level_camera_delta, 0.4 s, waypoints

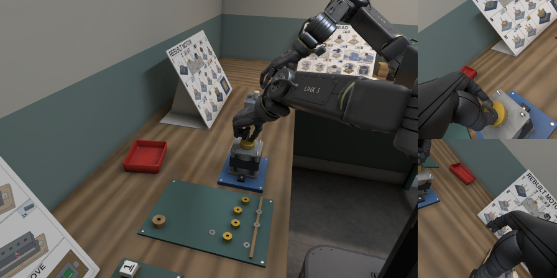R 231 309 862, 0 100 0, -100 0 10, 81, tips 13 -11 103, 20 88 105, 6 90 105, -8 34 56, -18 33 50. L 110 368 628, 10 98 18, 87 0 -50, 1, tips 13 -30 104, 14 -50 105, 5 -37 62, -8 -34 55, -18 -33 50. Base. Camera 482, 1 51 86, 100 -2 0

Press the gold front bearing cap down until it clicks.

R499500500i500501500m500500500r500500500l500500499 L500507500500500500499t500496499i500505499m500500497r500500498l500500498 B500500500
